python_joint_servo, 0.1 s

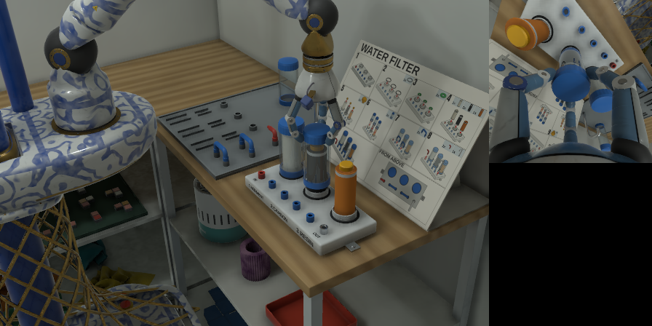R joints 40 41 -4 81 4 58 -149, 463 -362 183, 0 1 -100, -24 97 1, 53, tips 0 -34 146, 30 17 147, -30 18 147. Torso joints 584. Base. Camera -135 -1278 782, 36 77 -52, 89 -45 -6
arm.servo_j([0.693, 0.718, -0.068, 1.411, 0.066, 1.020, -2.595])
arm.gripper.move(0.053)
arm.move_thumb(0.000, -0.034, 0.146)
arm.move_index(0.030, 0.017, 0.147)
arm.move_middle(-0.030, 0.018, 0.147)
torso.move(0.584)
base.move(0.000, 0.000, 0.000)

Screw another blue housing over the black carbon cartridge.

arm.servo_j([0.692, 0.718, -0.067, 1.412, 0.066, 1.016, -2.594])
arm.gripper.move(0.038)
arm.move_thumb(0.000, -0.019, 0.141)
arm.move_index(0.009, 0.006, 0.139)
arm.move_middle(-0.011, 0.006, 0.139)
